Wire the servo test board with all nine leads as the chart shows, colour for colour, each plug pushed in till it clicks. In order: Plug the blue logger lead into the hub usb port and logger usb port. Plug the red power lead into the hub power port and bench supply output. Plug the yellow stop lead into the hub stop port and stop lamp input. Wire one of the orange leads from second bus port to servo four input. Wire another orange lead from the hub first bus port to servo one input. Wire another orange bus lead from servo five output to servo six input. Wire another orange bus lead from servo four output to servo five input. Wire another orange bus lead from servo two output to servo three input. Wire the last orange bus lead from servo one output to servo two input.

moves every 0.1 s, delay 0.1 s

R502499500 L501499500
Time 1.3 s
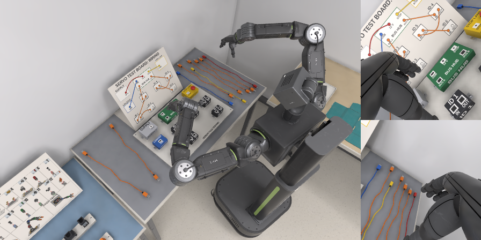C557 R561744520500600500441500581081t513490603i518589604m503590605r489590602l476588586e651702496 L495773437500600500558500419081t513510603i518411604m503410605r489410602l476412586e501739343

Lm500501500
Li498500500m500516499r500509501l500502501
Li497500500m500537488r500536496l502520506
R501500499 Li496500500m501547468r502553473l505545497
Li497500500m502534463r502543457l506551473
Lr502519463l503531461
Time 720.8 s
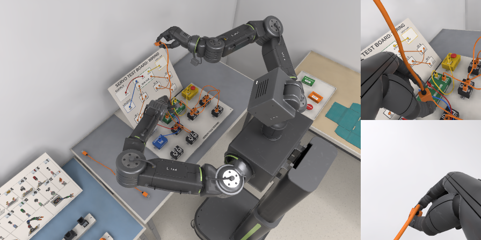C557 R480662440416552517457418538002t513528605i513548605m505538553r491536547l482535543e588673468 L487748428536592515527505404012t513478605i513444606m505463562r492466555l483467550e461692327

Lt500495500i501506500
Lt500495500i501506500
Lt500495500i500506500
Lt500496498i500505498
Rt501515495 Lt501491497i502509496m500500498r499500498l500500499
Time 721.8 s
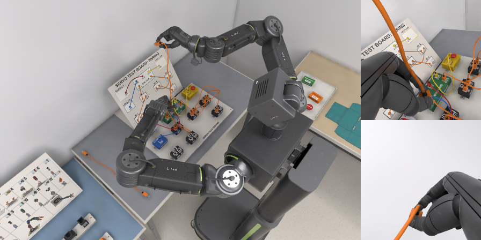C557 R480662440416552517457418538002t513528605i513548605m505538553r491536547l482535543e588673468 L487748428536592515527505404002t512472604i513451605m505463559r492466553l483467548e461692327

Lr500500498l500500498
hold
Lm500500498r500500498l500500498
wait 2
R504506500499500499500 L502501497501499500500m500500498r500499499l500499499
R507516501498500497500e505504503 L503502494501497500500
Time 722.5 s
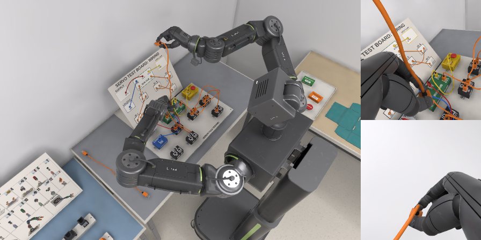C557 R480662440416552517457418538002t513528605i513548605m505538553r491536547l482535543e588673468 L487748428536592515527505404002t512472604i513451605m506463555r492467549l482467544e461692327

R512531502495500494500e509509506 L504505488500494500500
R517544503492500492500e512514509 L505508483499491500500m500499499r499499499l500499499
R520555504490500490500e514519511 L506511479499489500500
R522561504490501488500e515522512 L507512478500488499500
R523564505489501487500e516523511 L507513477500488499500
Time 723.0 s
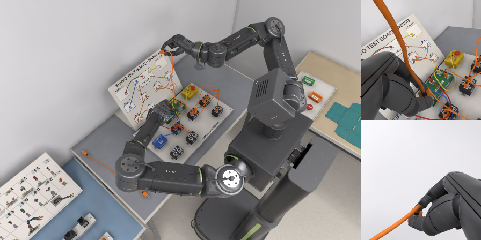C557 R485675441421559513451425544002t513528605i513549605m505538553r491536547l482535543e592677470 L488751423535592518536505407002t512472604i513451605m506462553r491465548l482466543e460693323

R523565505489501487500e517524511 L507513477500488499500t502487496r500499499
R523565505489500487500e518525510 L507512476499488500500
R523565505489500487500e518525509 L507512476499488500500
R524566505489500487500e518526508 L507512477499487500500
R524566504489501487500e515525506 L507512477499487499500
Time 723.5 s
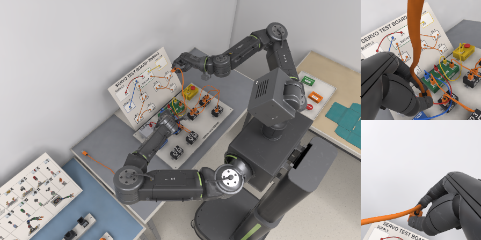C557 R494702443432573503440442554002t513528605i513548605m505538553r491536547l482535543e599687475 L490756414532592523551504414003t513472604i513451605m506462553r491464547l482465543e460699316

R523565499489501487500e513524506 L507513477500488499500
R522563492489501487500e506523504 L506513478500488499500
R520562483489500487500e499523503 L506517481500490500500
R520561476489500487500e493522502 L505521486499491500500
R519560472489500487500e488522501 L505527492499494500500
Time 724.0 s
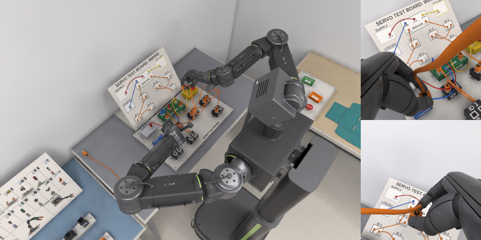C557 R503729442446583492432462563002t513528605i513549605m505538553r491536547l482535543e603697477 L492762405529591528565503424003t513472604i513451605m506462553r491464547l482465543e460705310

R519560470489501487500e485525501 L504531497500495499500
R519559469489501488500 L503534500
R518560470489501488500e483528498 L503536501500497500500
R514562474491500490500e484530497 L503536501
R510564479493500492500e485534495 L504536501500497500500
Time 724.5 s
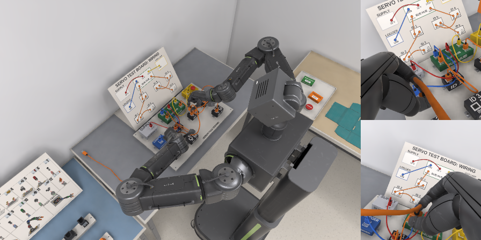C557 R510754430460589479428484568002t513528605i513549605m505538553r491536547l482535543e598707477 L493774404527591530570502429003t512472604i513451605m506462553r491464547l482465543e460713312

R505567486495500495500e489539494 L503536502500497500500
R501568491496500496500e490540492 L503536502500497500500
R499567494e492539491 L503535502
R498563495498500498500e491536489 L503532501500498500500
R499552496t503515495i502488496e493530490 L503526501500498500500
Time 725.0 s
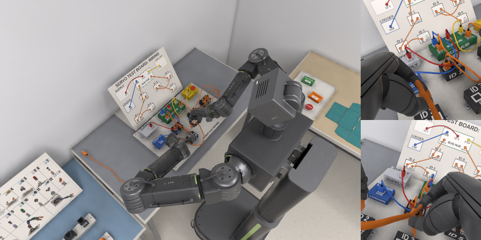C557 R512781424468590471427495568002t513528605i513549605m505538553r491536547l482535543e592722474 L494789405526592531573502431003t512472604i513451605m506462553r491464547l482465543e461723316

R499538497 L503519500
R500522498 L502511500
R500510499500500500500 L501505500
Rt501514495i502486494
hold
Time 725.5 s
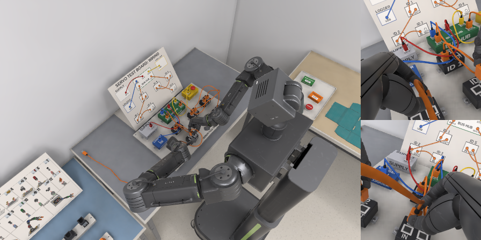C557 R512796423469590470427497568002t514529604i513550606m505538553r491536547l482535543e591731472 L495797405526591531574502433003t512472604i513451605m506462553r491464547l482465543e462728318

hold
hold
hold
hold
R500499499 L500499499
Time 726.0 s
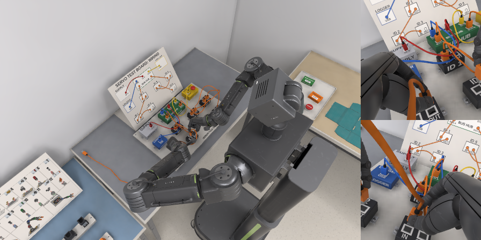C557 R511796423469590470427497568002t514529604i513549605m505538553r491536547l482535543e591731472 L495797405526591531574502433003t512472604i513451605m506462553r491464547l482465543e462728318

hold
hold
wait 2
L501502499500499500500
L501505498501498501500
L502509498
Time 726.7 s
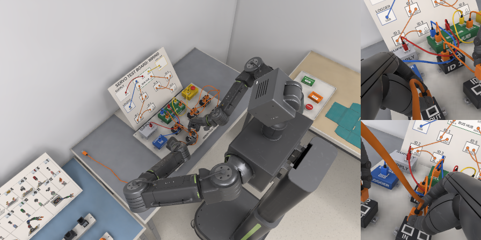C557 R511796423469590470427497568002t514529604i513549605m505538553r491536547l482535543e590731472 L494797405526591531574502433003t512472604i513451605m506462553r491464547l482465543e462728318

L502511497502498501500
Rt500514495 L502511498
L502509498
L501506499500501500500
L501504499500502500500
